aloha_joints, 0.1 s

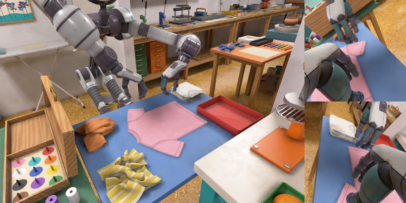R joints -5 146 10 124 34 1 80, 632 -198 96, 0 0 -100, 67 74 0, 38, tips 22 29 153, 30 88 155, 6 87 154. L joints 102 30 -67 89 99 -77 -49, 735 -20 91, 0 0 -100, 21 98 0, 38, tips 21 -28 153, 30 -87 155, 6 -87 154. Torso joints 364. Base. Camera 1330 -758 585, -61 60 -51, 72 69 -5
[1.782, 0.517, -1.166, 1.552, 1.736, -1.343, -0.848, 0.32, 0.021, -0.028, 0.153, 0.030, -0.087, 0.155, 0.006, -0.087, 0.154, -0.088, 2.551, 0.172, 2.170, 0.594, 0.013, 1.391, 0.32, 0.022, 0.029, 0.153, 0.030, 0.088, 0.155, 0.006, 0.087, 0.154, 0.364, 0.000, 0.000, 0.000]

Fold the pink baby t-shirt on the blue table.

[1.763, 0.578, -1.154, 1.625, 1.733, -1.334, -0.801, 0.32, 0.021, -0.029, 0.153, 0.030, -0.087, 0.154, 0.006, -0.087, 0.154, -0.098, 2.566, 0.200, 2.191, 0.597, 0.007, 1.389, 0.32, 0.022, 0.029, 0.154, 0.029, 0.088, 0.155, 0.006, 0.087, 0.154, 0.364, 0.014, 0.000, -0.029]
